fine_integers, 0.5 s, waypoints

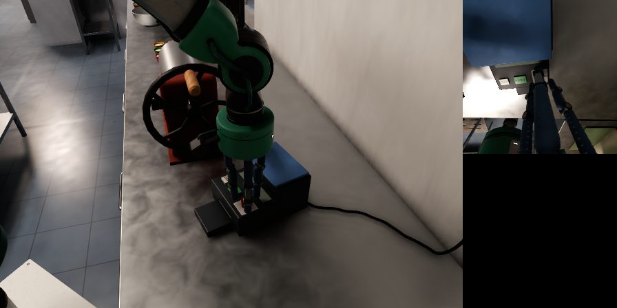R 669 425 87, 0 0 -100, 99 11 0, 38. Camera 919 -2 589, -43 66 -62, 85 52 -4
66866,42492,8652,-20987,-23343,34,3819

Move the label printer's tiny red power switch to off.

66878,42522,16917,-21073,-23274,20,3821
